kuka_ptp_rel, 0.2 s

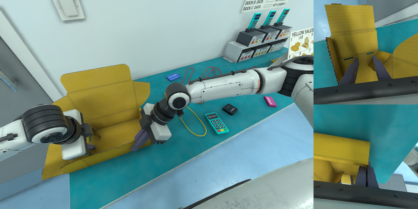R joints 82 46 -99 119 88 -46 -22, 380 -24 33, 2 57 -82, -100 -1 -3, 3. L joints 66 38 -77 120 51 -93 -13, 461 128 35, 38 0 -93, 93 1 38, 46. Torso joints 317. Base. Head -20 46. Camera 145 -27 487, 65 -24 -72, -34 -94 0

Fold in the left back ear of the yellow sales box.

R: GRIP(0.0)
L: PTP_REL {A1 0.54, A2 -2.61, A3 -0.16, A4 -2.90, A5 -0.27, A6 -0.20, A7 -0.22}
